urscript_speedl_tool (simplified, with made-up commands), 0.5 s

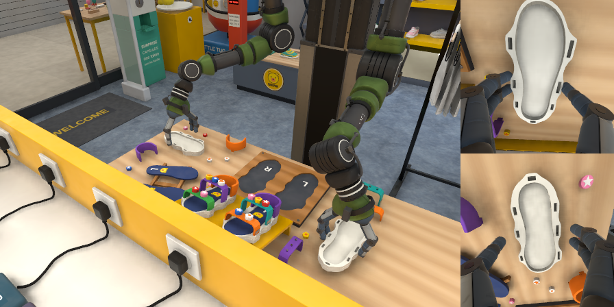R -199 649 1056, 0 100 0, 65 0 76, 103, tips 0 -61 145, 12 60 146, -12 60 146. L 255 652 547, -3 100 -2, 77 1 -64, 77, tips 0 47 146, 12 -47 147, -12 -47 147. Base. Camera 691, -2 57 82, 100 3 0

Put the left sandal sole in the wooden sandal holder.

right: speedl(in_tool([0.000, 0.000, 0.000, 0.00, 0.00, 0.00]), a=5)
right: rq_move(46)
right: set_thumb([0.000, 0.000, 0.000])
right: set_index([0.000, 0.000, 0.000])
right: set_middle([0.000, 0.000, 0.000])
left: speedl(in_tool([0.059, -0.137, -0.057, 0.31, -0.41, -1.39]), a=5)
left: rq_move(130)
left: set_thumb([0.000, 0.000, 0.000])
left: set_index([0.000, 0.000, 0.000])
left: set_middle([0.000, 0.000, 0.000])
set_base([0.000, 0.000, 0.000])
